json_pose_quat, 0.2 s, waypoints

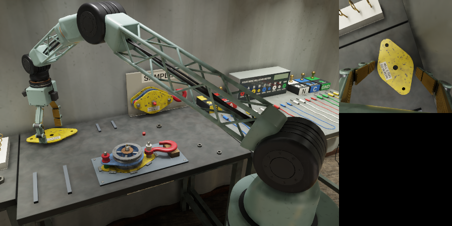R 552 -889 30, -1 0 -100, -47 -88 0, 150. Camera 520 376 694, -38 -82 -44, -91 42 1
{"arm": {"position": [0.552, -0.889, 0.030], "rotation": [0.000, 0.970, -0.243, -0.003], "gripper": 0.150}}

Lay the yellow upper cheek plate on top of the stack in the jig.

{"arm": {"position": [0.552, -0.889, 0.021], "rotation": [0.001, 0.970, -0.243, -0.002]}}
